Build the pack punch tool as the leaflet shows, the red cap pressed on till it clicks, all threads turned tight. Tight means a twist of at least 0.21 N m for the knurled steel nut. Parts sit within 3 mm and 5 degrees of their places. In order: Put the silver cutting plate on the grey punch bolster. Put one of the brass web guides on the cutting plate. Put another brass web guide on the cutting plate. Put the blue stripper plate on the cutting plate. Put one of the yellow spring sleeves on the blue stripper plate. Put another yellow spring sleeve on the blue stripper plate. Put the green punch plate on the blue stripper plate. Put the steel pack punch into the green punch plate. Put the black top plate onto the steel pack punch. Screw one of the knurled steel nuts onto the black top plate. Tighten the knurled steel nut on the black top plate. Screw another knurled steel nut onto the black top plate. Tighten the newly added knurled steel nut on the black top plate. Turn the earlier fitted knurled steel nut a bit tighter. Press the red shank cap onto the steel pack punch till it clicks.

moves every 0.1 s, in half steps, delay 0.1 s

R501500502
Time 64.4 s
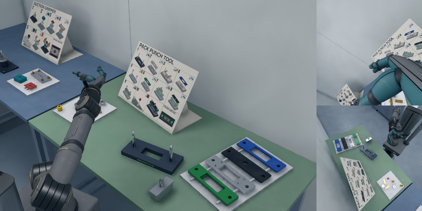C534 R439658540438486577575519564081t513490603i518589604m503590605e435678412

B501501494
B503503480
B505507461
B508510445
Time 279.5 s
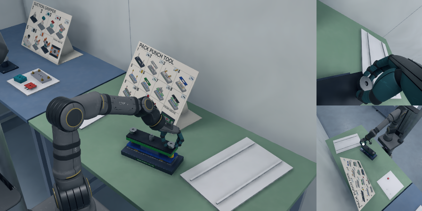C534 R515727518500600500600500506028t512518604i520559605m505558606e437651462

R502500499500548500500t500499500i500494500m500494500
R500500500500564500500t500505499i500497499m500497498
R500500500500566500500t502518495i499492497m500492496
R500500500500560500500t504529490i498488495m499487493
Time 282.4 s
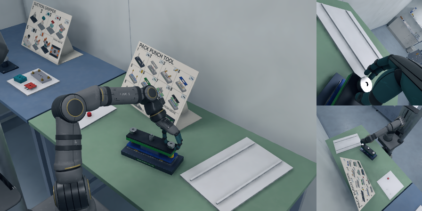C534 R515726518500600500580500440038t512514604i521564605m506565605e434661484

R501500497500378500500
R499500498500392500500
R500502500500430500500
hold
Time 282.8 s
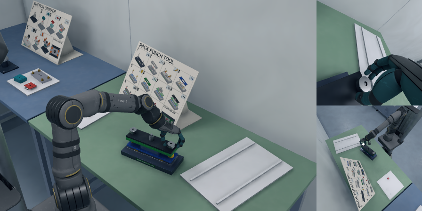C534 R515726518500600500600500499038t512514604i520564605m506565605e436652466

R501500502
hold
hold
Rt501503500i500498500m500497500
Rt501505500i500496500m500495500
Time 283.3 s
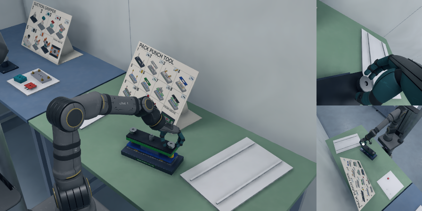C534 R515726518500600500600500506037t512515604i520564605m506565605e438651462

Ri500496500m500495500
Rt500504500i500496500m500495500
Rt500503500i500496500m500495500
Rt500498500i500496500m500495500
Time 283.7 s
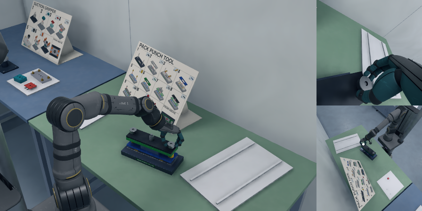C534 R515726518500600500600500506028t513519604i520559605m506558605e437651462

Rt500498500i500496500m500495500
Ri500498500m500500499
Rt501512498i499496499m499495498
Rt502525493i498491497m499489495
R500500500500504500500t502528491i498488496m499487495
R502498499500526500500t502521494i498490497m500489496
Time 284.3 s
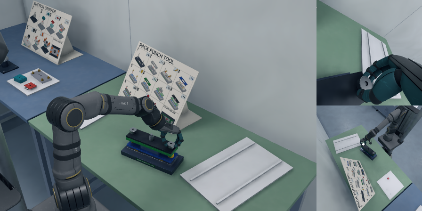C534 R515726518500600500600500506022t512521604i520556605m505555605e437651462

R502498499500548500500t503521493i498489497
R502498499500564500500m500488495
R500500500500566500500t505525491i498488496m499487494
R499500498500560500500t507528490i498488496m499485493
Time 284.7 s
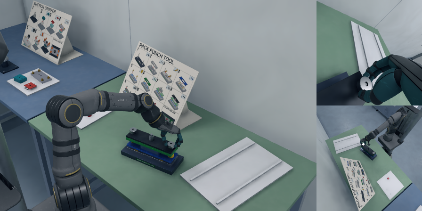C534 R515726518500600500598500481022t509521604i520555605m506556605e435653468

R499500498500554500500t510530488i498487495m498483492
R501498497500546500500m498482492
R501498497500542500500t512530488
R501498497500538500500t513530488
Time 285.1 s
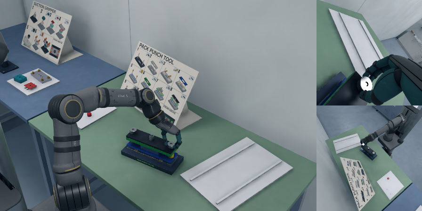C534 R515726518500600500588500453021t506522603i521554604m505555605e433657478

R502498499500536500500
R500498500500526500500
Rt515530488
hold
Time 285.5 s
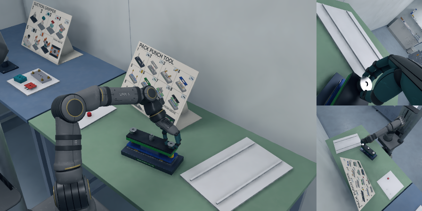C534 R515726518501600500578500438020t506522603i521554604m505555605e433661483

hold
R502500499t512523493i498490497m499487495
Rt504508498i499496499m500495498
Rt500499500i500501500m500501500
R502498499t500499500i500501500
Rt501499500i500502500m500502500
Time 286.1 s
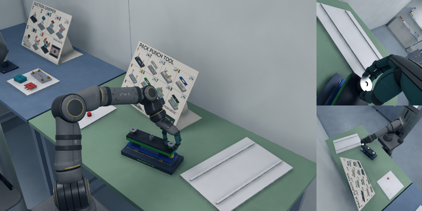C534 R515726518501600500578500437023t505521603i521555605m505556605e433661484

Rt501498500i500502500m500502500
Rt502494500i500506500m500505500
Rt505493501i499508501m500506500
Rt505496501i499505501
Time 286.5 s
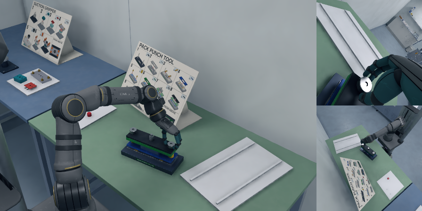C534 R515726518501600500578500437032t507516604i521560605m505560606e434661484

Rt504499501i499502500
R500488500t503498500i499503500m500503500
R499470503t502499500
R492456520503494497500
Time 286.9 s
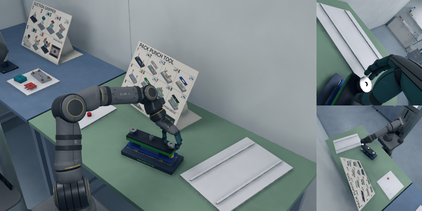C534 R515726518501600500578500437040t512513604i520565605m505565606e434661484

R480454547510484492500i500501500
R468464574516472486500e471490482
R456476590520466485500
R450488597522462482500
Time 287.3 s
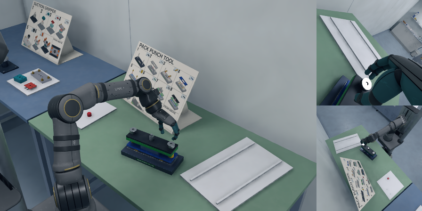C534 R512719526505600506583499445042t512512604i520567606m505566606e432659481

R447496595522460484500
R444500592524460484500
R443502588523458486500
R440504585523458486500
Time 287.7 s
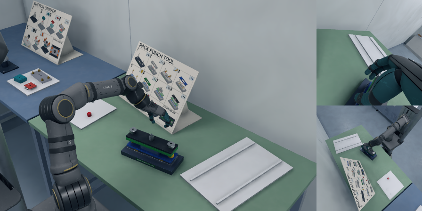C534 R503718542512597520593496464042t512512604i520567606m505566606e426658479

R437506584521456487500
R434506581517456488500
R432508580516454491500
R428510576512454492500
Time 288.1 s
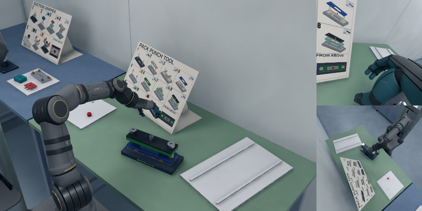C534 R492719557512593534599492488042t512512604i520567606m505566606e422658476

R426512575510452492500
R425514573508452493500
R423516572506450494500
R420516571507450496500
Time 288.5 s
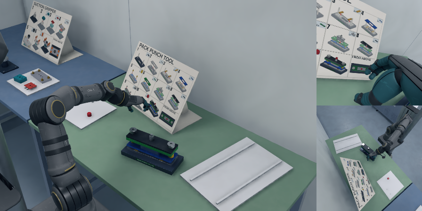C534 R479721569506591541598487514042t512512604i520567606m505566606e420659476

R420516569505450496500
R419516567505452496500
R416518564501452497500
R415520560497452499500
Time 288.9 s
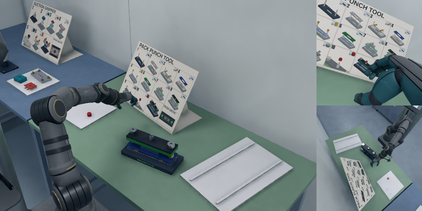C534 R465724581496590544590484541042t512512604i520567606m505566606e420660478

R411524557494452500500
R411526550490452501500
R407528543488452502500
R406528535484452503500
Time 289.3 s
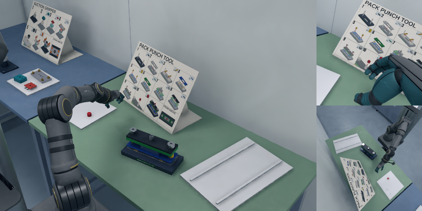C534 R450728590486592537575486564042t512512604i520567606m505566606e423661482

R403530526482454504500
R405532519480456504500
R406534510480460504500
R425528504485470505500
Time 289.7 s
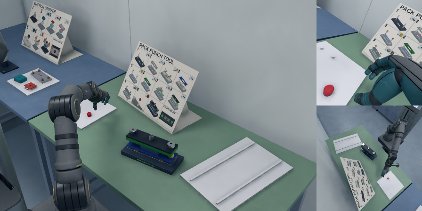C534 R433733594476594523556494582042t512512604i520567606m505566606e429664486

R456518500491482503500
hold
hold
hold
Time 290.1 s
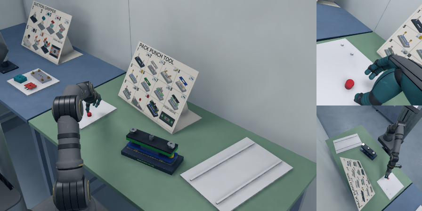C534 R425736595473595515547500588042t512512604i520567606m505566606e431666489

hold
R491522511t500502500i500499500m500499500
R482542521501500502500t501509499i500495499m500495499
R479554526t500502500i500498500m501497500
R484546520t500507499i500496499m500496499
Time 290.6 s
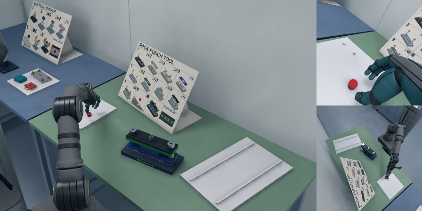C534 R424741597473595515547500588034t513517604i520564605m505563605e430668491

R490536514t500498500i500499500m500501500
R492528509m500501500
R494520506
R497514505i500501500
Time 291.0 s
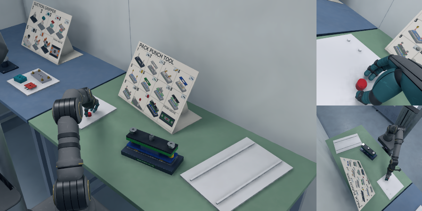C534 R421747599472595515547500588034t513516604i520563605m505563605e429672495

hold
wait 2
Rt500502500i500498500m500498500
Rt500504500i500496500m500496500
Ri500496500
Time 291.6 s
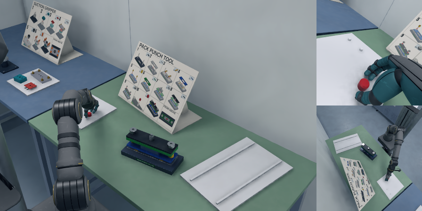C534 R421748600472595515547500588034t513516604i520562605m505562605e428674496

Rt500504500i500496500m500496500
Rt500503500i500496500m500495500
Rt500503500i500496500
Rt500503500i500496500m500495500
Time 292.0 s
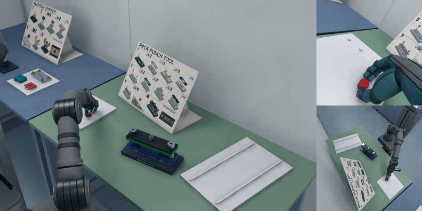C534 R421748600472595515547500588025t513521604i520557605m506559605e428674496

Rt500503500i500496500m500495500
Rt500503500i500496500m500495500
Rt500503500i500496500m499495500
Rt500498500i500501500m499494500
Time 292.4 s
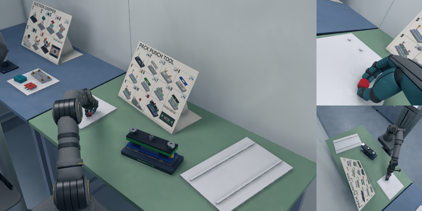C534 R421748600472595515547500588019t513523604i520553605m506556606e428674496

Rt500498500m500494500
Rm500494499
Rm500493499
R499502498m500493499
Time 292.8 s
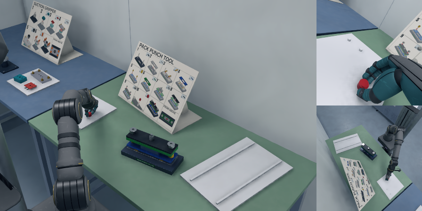C534 R421748600472595515547499588019t513521604i520554605m506552606e428674496

hold
Rt500505500i500498500m499498499
Rt501512498i499495499m499496498
Rt501518495i499493498m499493496
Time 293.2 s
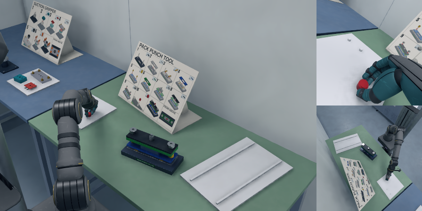C534 R421748600472595515547500588017t513522605i520553605m506550606e428674496

Ri499494498m499492496
Rt500516495i499493498m499490496
hold
R501504497i499492498
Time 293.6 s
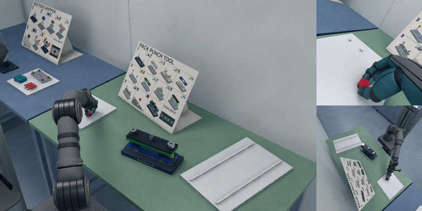C534 R421748600472595515547500588014t513525604i520552605m505550606e428674496

Rm500489495
R501502497
Rm499490496
R501496497
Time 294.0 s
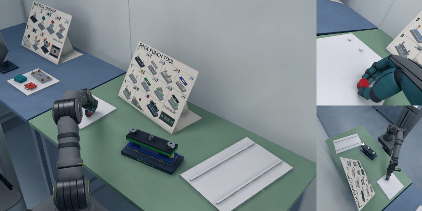C534 R421748600472595515547500588014t512525604i520552605m506550606e428674496

R505482496
R511462490498502501500
R530442471498506501500t502513496i499494498m500491496
R551432449498512501500t502510497i499495498m500492496
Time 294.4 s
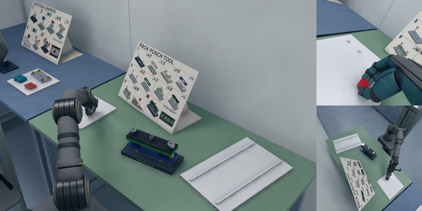C534 R422745599472595515548500588013t512525604i520552605m505549606e429672495

R575432429499516503500
R588436416499518503500t501513496
R596442409499520503500t501515496i499494498m500492496
R599446404499520503500t501516495m500491496
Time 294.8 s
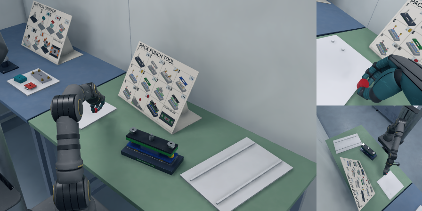C534 R433734588473595517555501583014t513524604i520552605m505549606e432662485

R601452403498520501500i499493498
R603456403498520501500
R602458401498520501500
R602460401498520501500
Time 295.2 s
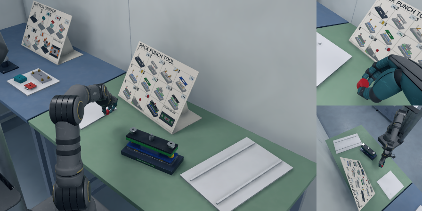C534 R449726572474595520564501577014t513524604i520552605m506549606e436654471

R604462400498520501500
R602466401498520501500
R604468400500520500500
R604470400500518500500
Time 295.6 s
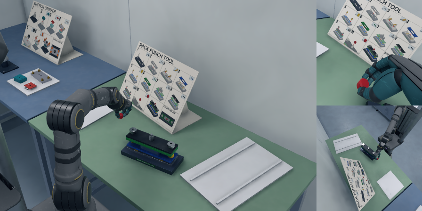C534 R466720556476594522573502569014t513524604i520552605m506549606e439649457

R604474400499518498500
R604478400499518498500
R604484400499518496500
R603490403499518496500
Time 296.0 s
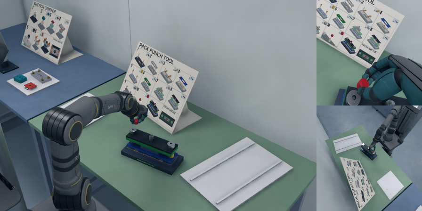C534 R483716540479595525579501561014t513524604i520552605m506549606e439648445

R589506414499516496500
R572522430499514498500
R545524458
R523516480
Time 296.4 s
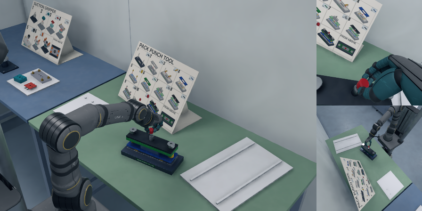C534 R497717526483595527584500554014t513524604i520552605m506549606e439649438

R509504495
Rt499510497i499496498m499493496
hold
Ri499496499
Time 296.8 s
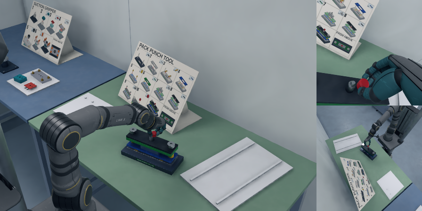C534 R499718524484595527585500553014t513524604i520552605m505549606e440649438

R497500509497500497500t500511497m500493497
R487502523492500490500
R483504531490500489500
hold
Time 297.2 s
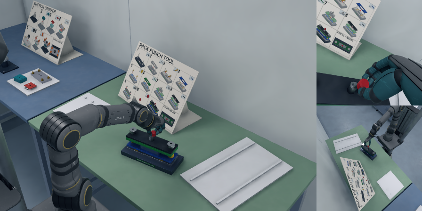C534 R498718526486596525585499553014t512524604i519552605m505549606e439649439

hold
hold
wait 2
R501500502503500501500
R501502502
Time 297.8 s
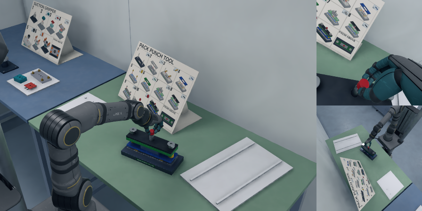C534 R497719528489597523585498553014t512524604i519552605m505549606e439649441

R503504501
R502506499501500502500
R502508499
R500510500
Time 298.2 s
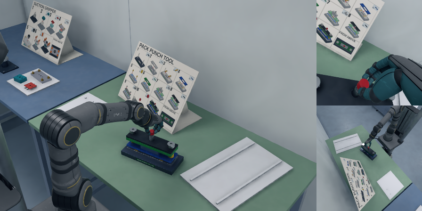C534 R497719529488596524585498553014t512524604i519552605m505549606e439649442

R502512499
R502512499
hold
hold
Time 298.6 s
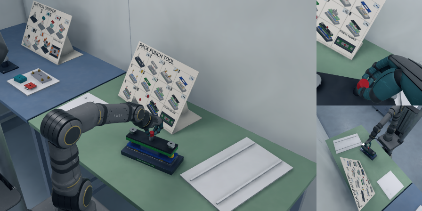C534 R497721529488596524585498553014t512524604i519552605m505549606e439649442

Rt501512497i500495498
Rt502514496m500492496
Rt502515496i499494498m499491496
Rt502516495
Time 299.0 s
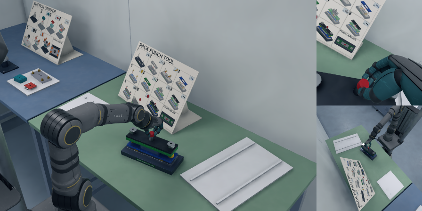C534 R497721529488596524585498553014t512524604i520551605m506549605e439649442

hold
R503506501t501519494i499492498m500489495
R503508501t502521493i499491497m500488494
R503510501t502522492i498490496
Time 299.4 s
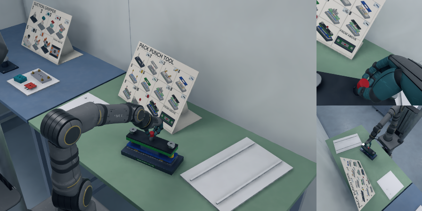C534 R497721528488596524585498553013t513524604i520551605m505549605e439649442

R500510500
R500512500i498491497
hold
hold
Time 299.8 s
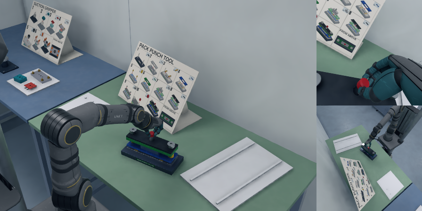C534 R497722528488596524585497553012t513525604i519551605m506548605e439649443

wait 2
R501512502
R501514502
hold
R501516502
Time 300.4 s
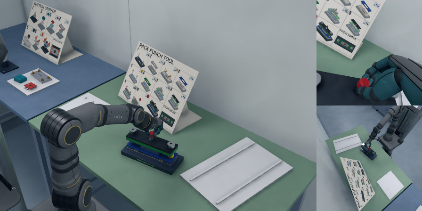C534 R497722528488596524585497553012t513525604i519551605m506548605e439649443

hold
hold
hold
R501508502
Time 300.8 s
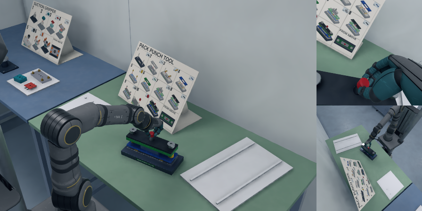C534 R497722528488596524585497553012t513525604i519551605m506548605e439649443

R501500502
R501498502
R501496502
R501496502
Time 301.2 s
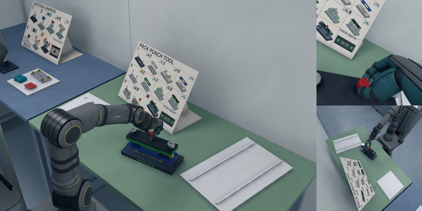C534 R497722528488596524585498553012t513525604i519551605m506548605e439649443

Rt500518494i499492497m499490495
Rt500516495i499493498m499491496
Rt501518494i499492497m499490495
Rt502521493i499491497m500489495
Rt503522492m500489494
hold
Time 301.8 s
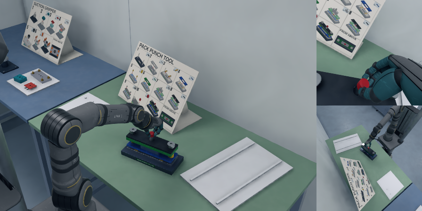C534 R497722529488596524585498553013t512524604i520551605m505548605e439649442

Ri498491497
Rt501511497i499495499m499494498
Rt499500500i500500501m500499500
Rt500499500i500501500m500501500
Rt500499500i500502500m500502500
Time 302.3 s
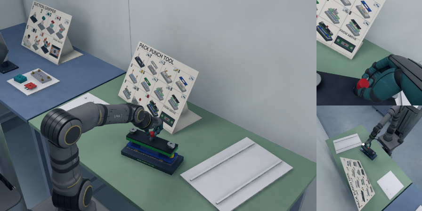C534 R497722529488596524585498553015t512522605i520552606m506548606e439649442

R502498499t500499499i500502499m500503499
Rt500498500i500503500m500503500
R502488499t501493500i500509500m500513500
R499474498t501488500i500514500m500517500
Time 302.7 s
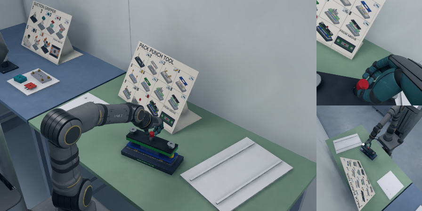C534 R497721529488596524585498553021t512520604i520555605m506552605e439649442

R492452488t501485500i500517500m500519499
R480432471t500483500i500518500m500517500
R470422455t500487500i500514500m500514500
R466424448t500493500e477516417
